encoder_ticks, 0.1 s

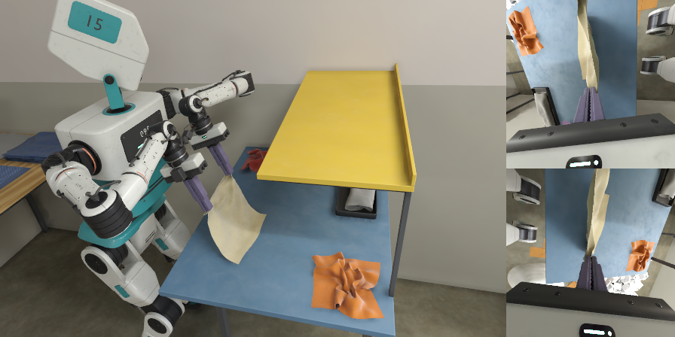R joints 93 30 -78 131 79 -100 3, 377 -76 185, 36 3 -93, 93 10 36, 2. L joints 98 35 -81 138 83 -101 16, 358 121 189, 37 4 -93, -92 -10 -37, 2. Torso joints 318. Base. Camera 887 -815 841, -36 77 -52, 92 37 -9
3106,2387,1155,3541,2947,909,2083,2,3164,2452,1126,3613,2997,896,2232,2,318,0,0,2048

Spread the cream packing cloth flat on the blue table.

3105,2386,1157,3541,2946,907,2083,0,3163,2451,1128,3612,2997,894,2232,4,343,0,0,2048
